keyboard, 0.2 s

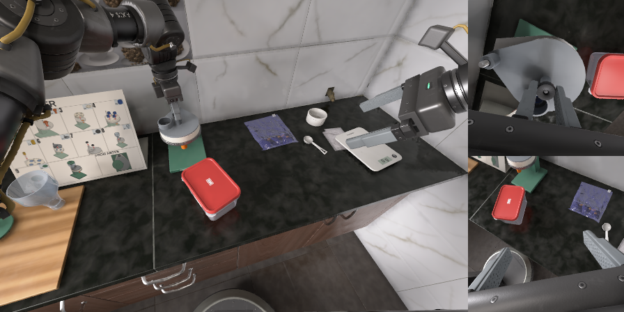R 255 243 303, -50 77 40, 54 -9 84, 110. L -195 392 536, 0 100 -1, 45 0 -89, 26. Base. Camera 611, 0 75 66, 100 0 0

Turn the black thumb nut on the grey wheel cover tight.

L> e24 x12
